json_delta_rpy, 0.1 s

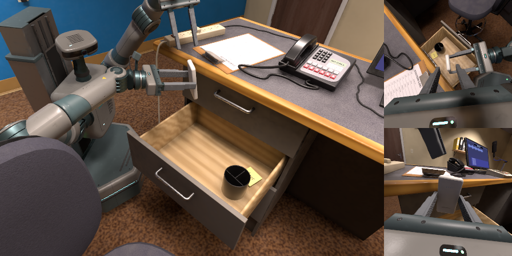R 563 -145 400, 91 40 -14, 40 -92 -1, 67. L 545 -112 520, 28 -39 -88, -92 -38 -13, 51. Camera 646 -923 908, -6 72 -69, 99 12 5

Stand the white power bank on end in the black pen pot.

{"right": {"grip": 0.45}, "left": {"position": {"x": 4.4, "y": -6.2, "z": -12.7}, "rotation": {"roll": 0.9, "pitch": 0.7, "yaw": 0.3}}}
